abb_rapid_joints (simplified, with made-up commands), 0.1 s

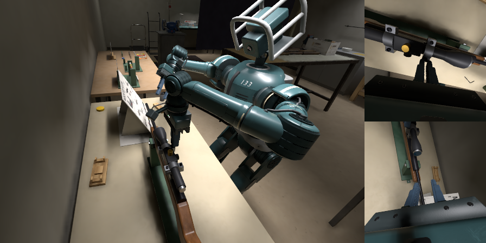R joints 87 46 -62 125 -103 73 -20, 447 -64 297, 51 51 -69, 81 -2 59, 30. L joints 109 42 -94 97 -75 97 59, 465 184 236, 1 0 -100, 5 -100 0, 6. Torso joints 332. Base. Camera 622 625 629, -31 -77 -55, -94 33 7
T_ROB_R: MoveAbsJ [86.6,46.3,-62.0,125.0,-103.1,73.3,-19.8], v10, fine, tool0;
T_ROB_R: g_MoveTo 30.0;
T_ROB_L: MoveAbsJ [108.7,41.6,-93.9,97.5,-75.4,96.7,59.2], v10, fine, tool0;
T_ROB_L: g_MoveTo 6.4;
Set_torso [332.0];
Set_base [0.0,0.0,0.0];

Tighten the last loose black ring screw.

T_ROB_L: MoveAbsJ [107.0,42.0,-91.7,97.2,-76.5,97.9,35.5], v100, fine, tool0;
T_ROB_L: g_MoveTo 16.4;
Set_base [0.1,0.1,0.0];
